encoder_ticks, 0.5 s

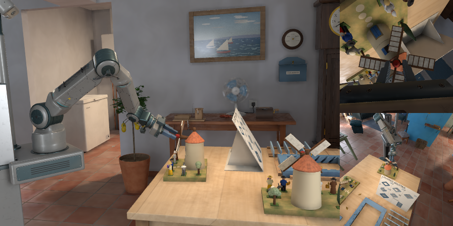R joints -121 -52 -127 124 -146 57 -16, 615 -209 993, 72 -44 -53, 68 55 48, 28. Torso joints 592. Base. Camera -353 -1490 1347, 59 80 -15, 80 -60 -4
669,1459,606,3462,390,2697,1862,28,592,0,0,2048

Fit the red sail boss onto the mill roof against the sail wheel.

633,1576,666,3430,802,2710,1787,28,591,0,0,2048
